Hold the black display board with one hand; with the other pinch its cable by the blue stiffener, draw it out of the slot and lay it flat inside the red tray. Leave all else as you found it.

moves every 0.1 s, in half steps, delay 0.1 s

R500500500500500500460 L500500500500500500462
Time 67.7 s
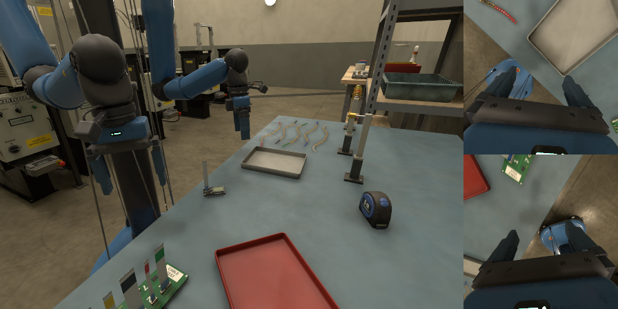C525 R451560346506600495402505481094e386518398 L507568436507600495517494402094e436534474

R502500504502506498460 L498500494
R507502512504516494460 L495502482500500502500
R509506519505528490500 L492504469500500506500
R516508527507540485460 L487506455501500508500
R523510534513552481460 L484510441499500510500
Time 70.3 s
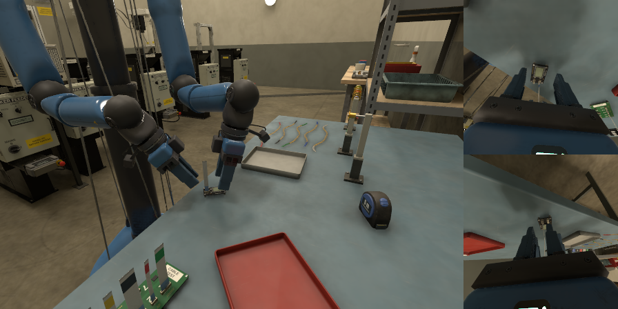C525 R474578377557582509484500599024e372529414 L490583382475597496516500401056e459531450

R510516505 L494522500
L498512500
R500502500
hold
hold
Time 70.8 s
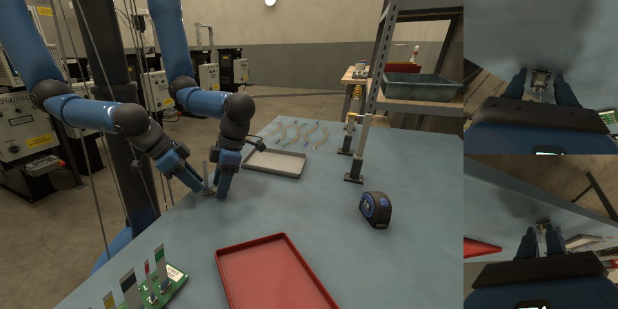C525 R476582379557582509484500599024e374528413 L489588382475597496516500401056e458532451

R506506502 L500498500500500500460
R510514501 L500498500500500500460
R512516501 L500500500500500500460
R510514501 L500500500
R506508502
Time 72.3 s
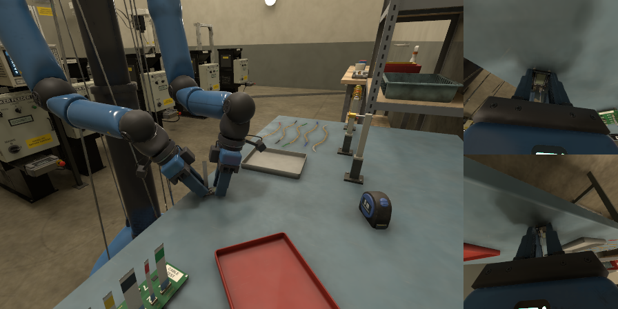C525 R479586379557582509484500599024e377527412 L489588382475597496516500401034e458532451

L498508500
hold
hold
R500500500
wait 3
R500496500
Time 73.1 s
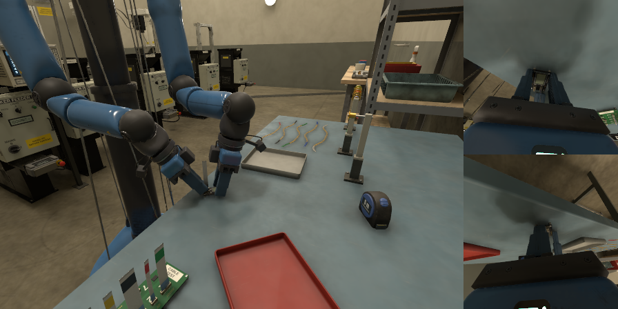C525 R479586379557582509484500599000e377527412 L488588382475597496516500401034e458532450

R500494500
R500490500
R500488500
R500490500
R502492500
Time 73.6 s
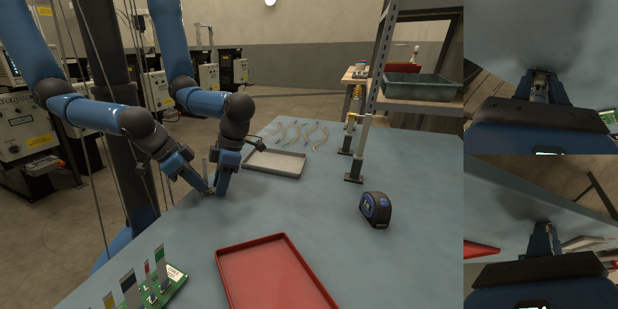C525 R479584379557582509484500599000e376527413 L488588382475597496516500401034e458532450

R502490498 L500504500
R500490498 L500500500
R500494500 L500498500
hold
hold
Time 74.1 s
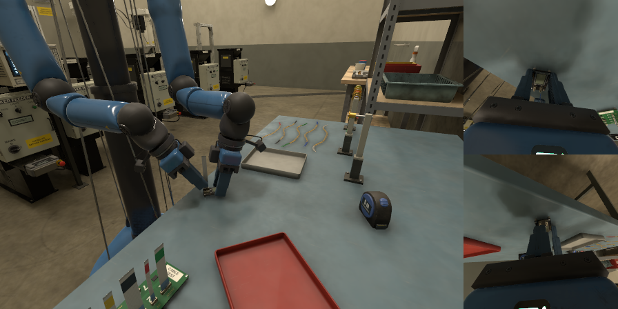C525 R479582379557582509484500599000e376527413 L489588382475597496516500401034e458532451

hold
hold
R494488496500502500500 L500500500500500500522
R489474493504506500500
R493468480512524499500
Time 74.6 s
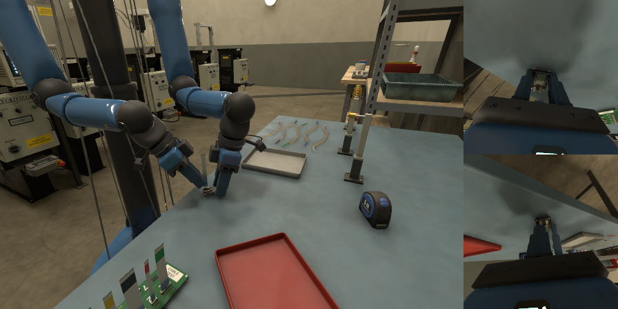C525 R478580379557582509485500599000e376527413 L489588382475597496516500401034e458532451

R502468468522544500500 L500498502
R511474461532560500500 L504488502
R521480456538572495500 L508474501
R525486454542574493500 L514460501498500498500
R527490454543574491500 L524452500498500496500
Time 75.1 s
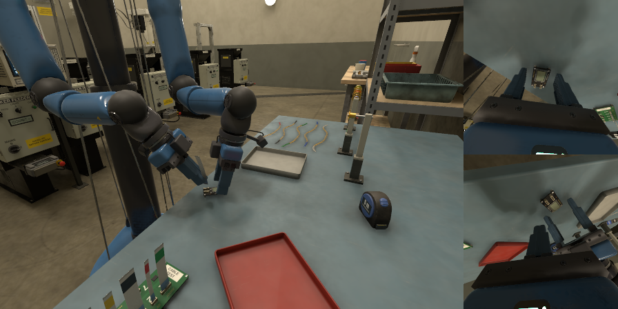C525 R481573369561579500535472589000e376527411 L490584382475597496516500401056e458532450

R529490454543574489500 L540450499495498488500
R527492454543574489500 L554452496491498481500
R529492454545572485500 L564452493486498477500
R529492456547572483500 L570452493486498475500
R529492454549570480500 L578450492486498471500
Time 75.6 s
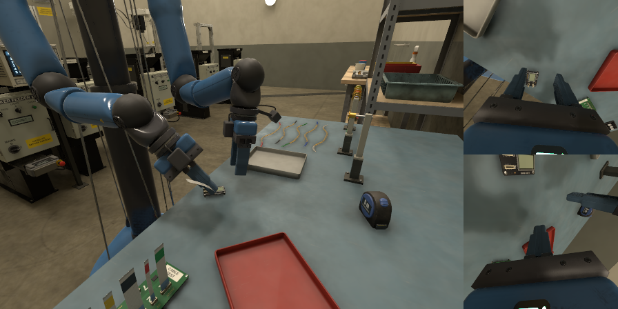C525 R489571356566574488574438528000e382523406 L504570381491599487517488402056e460531450

R529490454548568476500 L584448492484498469500
R527492456548568476500 L585446490482498467500
R527492456550566474500 L587444490481496465500
R529490456550564472500 L590444491481496465500
R527490456550562470500 L588444492481496465500
